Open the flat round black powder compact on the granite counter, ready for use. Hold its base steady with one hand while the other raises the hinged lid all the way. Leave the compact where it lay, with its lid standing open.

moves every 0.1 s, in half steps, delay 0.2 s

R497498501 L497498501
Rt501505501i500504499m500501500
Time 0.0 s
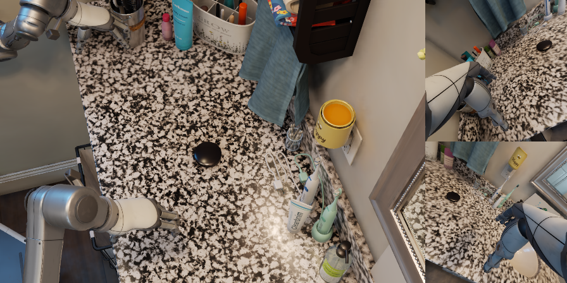C561 R463799367500600500596500527104t509490633i525612635m507613635r489613631e410794288 L429812495500600500404500474104t509510633i525388635m506387635r489387631e352828511

Rt504527505i501516493m500510499r500504499
Rt511565500i503531482m499525495r498513496
Rt517592479i504536474m499537487r495532484
Rt517583465i503525479m498538478r494532482
Rt511550470i501511489m499521486r495527480
Ri500504495m499510491r497510491
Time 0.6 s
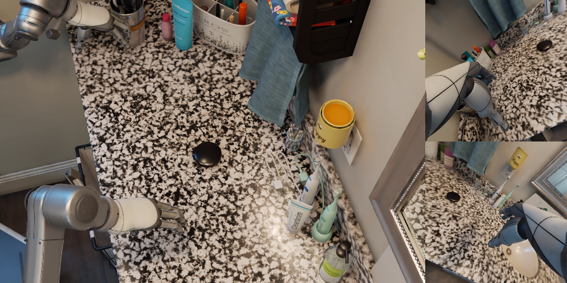C561 R463799367500600500596500527061t522569628i528647614m506646626r485638621e410794289 L429812496500600500404500474104t509510633i525388635m506387635r489387631e352828511

Rt502508492i500502497m500502498
Rt500500498i501492508m500476515r500487511
Rt499493500i502479518m500414517r504434522
Rt498486500i502473520m501387475r507394490
Rt498485499i502480513m501417437r507409444
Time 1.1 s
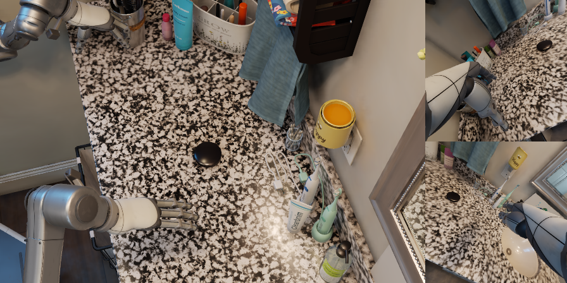C561 R463799367500600500596500527028t530603603i529649612m505645626r482645617e410794289 L429812496500600500404500474104t509510633i525388635m506387635r489387631e352828511

Rt498488501i501488506m501470442r504457439
Rt499494501i500491504r501494467
Rt500498499
Rt500500499r500501494
R500508506501498498500t500500501m500500498 L515500476499496504500t501496501i500504501m500504500r500504500e516482502
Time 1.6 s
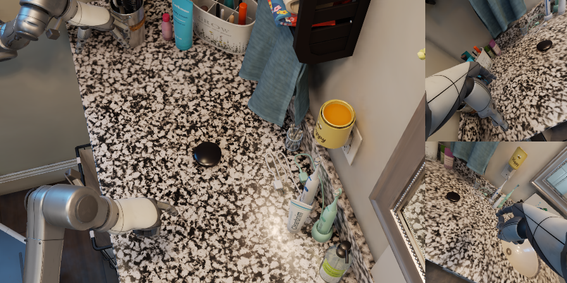C561 R463799367500600500596500527000t527586602i531620630m506543572r489540568e410794288 L429812496500600500404500474104t509510633i525388635m506387635r489387631e352828511

R501522520502492494500t500499501m500500498 L545502442497488509500t501495501i500505501m500505500r500505500e544454503
R507540533505488493500 L566504420497484514500t501494500i500505500m500505500r500505500e563432502
R511552540506486489500 L570504415497482514500t501496500i500504500m500505500r500505500e570422494
R510556547506484489500 L567506418496484511500t500495501m500502500e568420489
R508554548507482488500 L562506425497486509500t500480501i500510501m500507500r500502500e562420487
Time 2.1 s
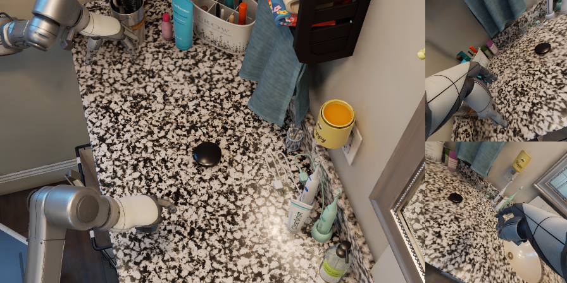C561 R465805372503600502594496533000t527585602i531618631m506544571r489541563e409800290 L439813483492600498406492466094t510504634i525394636m506393635r489392631e364815511

R508554548509484488500 L561512433496490505500t500496500i500501500m500501500e552424487
R508556548509484488500 L564520443497494501500t500489500i500506501m500504500e543428488
R510556548507484488500 L567530450500498496500t498511498i500495499m500497500e538450478
R510558548507482488500 L568534455501502492500m500498500e534482461
R510558548509482488500 L569538457502504490500e531502450
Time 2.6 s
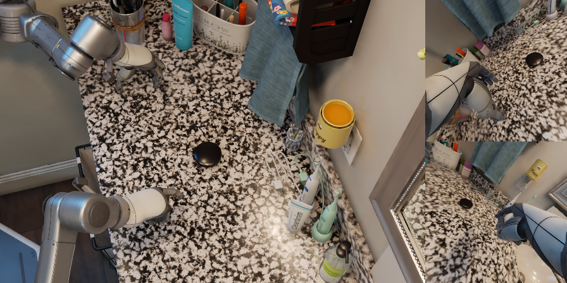C561 R468821385512599509587485546000t527585602i531618631m506544571r489541563e406812295 L456818465485599495411484457076t512491635i525401637m506398635r489395631e377797507

R510558548509484488500 L569540457502506490500
R510558548506484489500 L568542459502506488500
R510556548506484489500 L568542459502506488500e524518436
R510556547507484488500 L568544461502508488500
R510556547509484488500 L568544461502508488500
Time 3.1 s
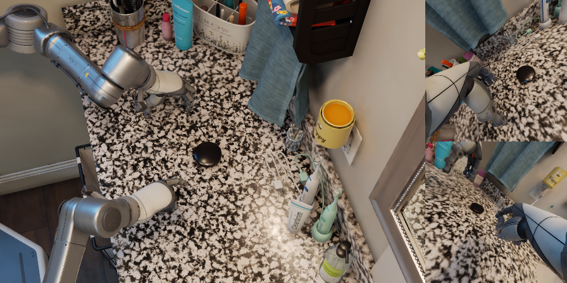C561 R472836398520597517577474558000t527585602i531618631m506544571r489541563e403823301 L476828454492600498409492460090t510502633i525396635m506396635r489395631e385798493

R508548541508484490500 L557536466504506489500
R505534532505488491500 L542526473503504491500
R502520518 L525514486
L508506495500502496500
L498500499
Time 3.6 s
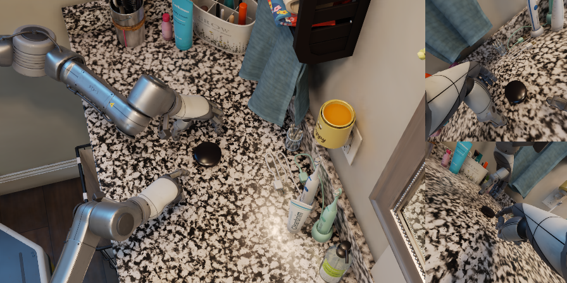C561 R475849408525594525567465566000t527585602i531618631m506544571r489541563e400830306 L491838446499600500407499464090t510502633i525395635m506396635r489395631e390798479

hold
hold
hold
hold
R497496503 L496496500
hold
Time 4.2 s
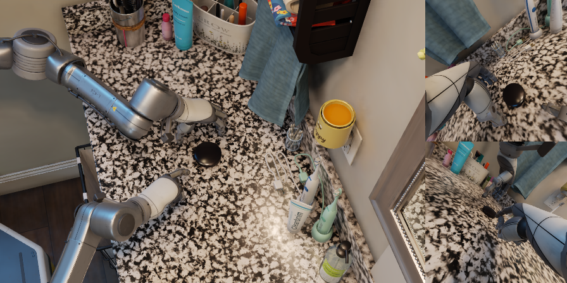C561 R475849408525593525567464565000t527585602i531618631m506544571r489541563e400830306 L492838445500600500406500465090t510502633i525395635m506396635r489395631e390799479

hold
hold
R499502504 L503506493t500499500i500502500m500502500r500502500
R501504509 L510514485
R501508513 L517522478499500502500
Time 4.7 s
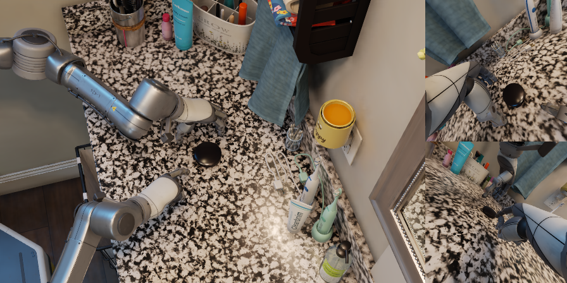C561 R475849409525593525567464565000t527585602i531618631m506544571r489541563e400830307 L492839445500600500406500465090t510502633i525396635m506396635r489395631e390799479

R503510514 L520526475
R503512516 L513534483
R503510516 L505540493
R502510518 L498536499
R502510518 L497526501500500500500
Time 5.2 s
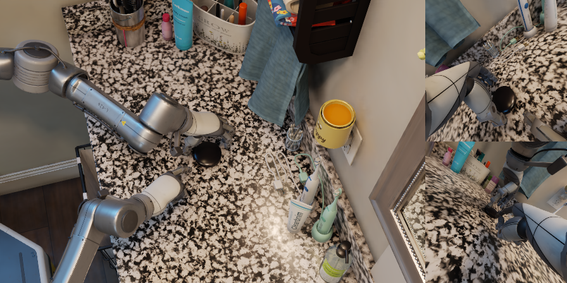C561 R476852412525594525567465565000t527585602i531618631m506544571r489541563e400832310 L497847440499600500406499465087t510501633i525397635m506397635r489397631e392800469

R501508513 L497518501499500502500
R499504508 L496512500
R499502504 L496504500
hold
hold
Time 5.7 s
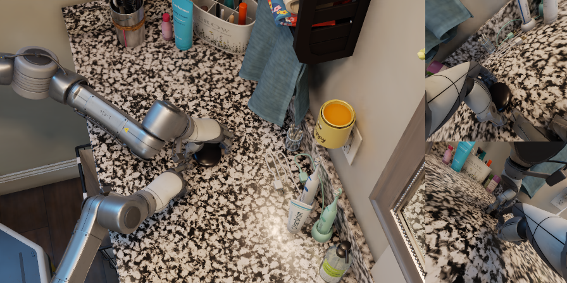C561 R477855415525593525567464565000t527585602i531618631m506544571r489541563e400833313 L497853440498600500406498465087t510501633i525397635m506397635r489397631e391802467

L497498501
hold
Lt501496500i500502500m500502500r500502500
L496498500499500497500t501493501i500505500m500505500r500505500
L495496502500500494500t501493501i500505500r500505500
Lt501494500i500505500m500505500r500505500
Li500505500m500505500r500505500
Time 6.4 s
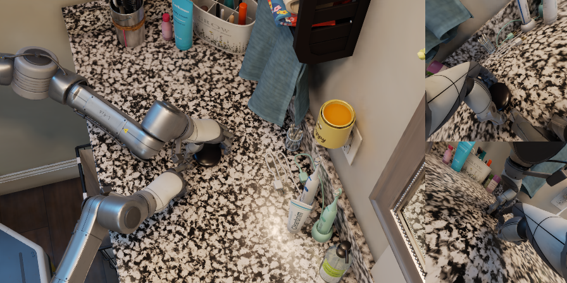C561 R477855415525593525567464565000t527585602i531618631m506544571r489541563e400833313 L497852440500600500406500465077t511495634i525402635m506402635r489401631e391803468

Lt500501500i500505500m500505500r500505500
Lt500498500i500501500m501500500r500505500
Lt501491500i500501500
Lt501489500i500501500m500499500
L497498501t501491500i500504500m499503500r500502500
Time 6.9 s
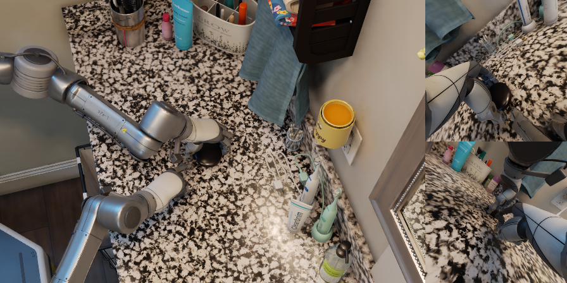C561 R477855415525593525567464565000t527585602i531618631m506544571r489541563e400833313 L497852440500600500406500465073t511493634i525405635m507404635r489408631e391803469

Lt500493500i500506500m499505500
R499500502 Lt500493500
R507510511 Lt500493500
R515518518 Lt500492500
R516514519
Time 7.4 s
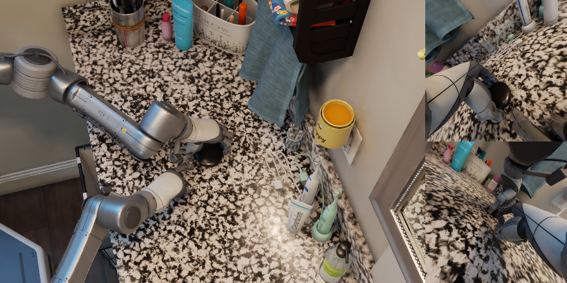C561 R478856416525593525567464565000t527585602i531618631m506544571r489541563e400833314 L497852440500600500406500465072t512492634i525405635m506404635r489410631e391803469

R513504516
R507500511
R504498508
hold
hold
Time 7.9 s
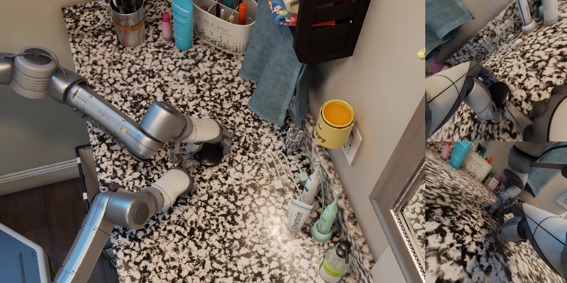C561 R482858419525594525567465565000t527585602i531618631m506544571r489541563e402833319 L497852440500600500406500465072t512492634i525405635m506404635r489410631e391803469

Ri500501500
hold
R499498502 L496498500
R499502502i500502499 L496500500501500498500
R499506504 L496502500501500496500
R499508504 L496502500
R499508502 L496502500501500498500
L496502500501500498500
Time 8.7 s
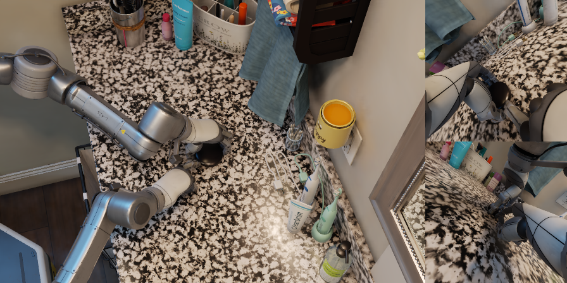C561 R482859420526593525567464565000t527585602i530618631m506544571r489541563e402834319 L497853440502600501406502465072t512492634i525405635m506404635r489410631e391804469

Ri501502499
hold
R501504503497500501500
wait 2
R499500504
R500496506 Lt500493500i499506500m501505499
R502490507
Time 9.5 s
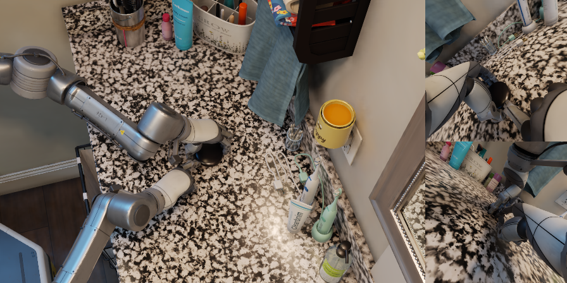C561 R482859420526593526566463565000t527585602i531618631m506544571r489541563e401834319 L497853440503600501407503465072t512491634i525404635m506403636r489410631e390804469

R502488505
R500486504i501504499
R500486504
Ri501507498 Lt500493500m500504500
Ri501509497 Lt500493500
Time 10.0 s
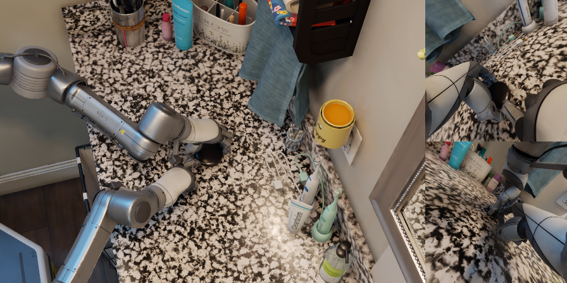C561 R482857420526593525566464566000t527585602i531614633m506544571r489541563e403833320 L497853440502600501406503465071t512492634i525405635m507403635r489410631e390804469

R499496502 Lt500493500r500501500
Ri500510497 Lt500494500
Ri500510496 Lt500490500i500508501m500506500r500502500
Lt501476497i499516500m500510499r500504500
Ri500513494 Lt502460492i499525498m500515498r500506500
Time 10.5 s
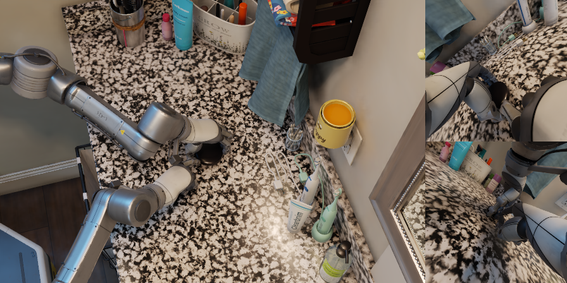C561 R482856420526593525566464566000t527585602i532615633m506544571r489541563e403832320 L497853440502600501407502465071t512491634i524405635m506403635r489410631e390804469

Ri500512495 Lt503457489i498528496m500517497r500508499
R501502503i500511495 L496502499t502458489i498531495m500521496
R499512502i500511496 L496502499500500500500t502460489i498532495r501509499
R496522499 L496502499499500502500t502460489
R496530499i499509496 Lt502461489
